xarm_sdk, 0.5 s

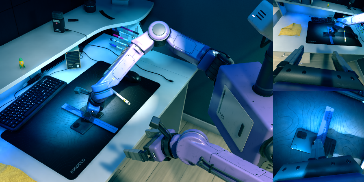R 613 -367 44, 32 -32 -89, -29 -93 23, 0. L 481 56 290, 49 -66 -57, -80 -60 1, 94. Camera 661 641 997, -21 -75 -63, -97 23 4
right.set_servo_cartesian([613.4, -366.8, 44.2, 165.3, -22.9, -11.3])
right.set_gripper_position(0)
left.set_servo_cartesian([481.3, 55.8, 290.2, 178.9, -55.2, -52.1])
left.set_gripper_position(850)

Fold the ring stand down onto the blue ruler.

right.set_servo_cartesian([611.7, -368.7, 42.8, 165.4, -23.0, -11.4])
left.set_servo_cartesian([481.4, 56.2, 290.2, 178.9, -55.2, -52.1])
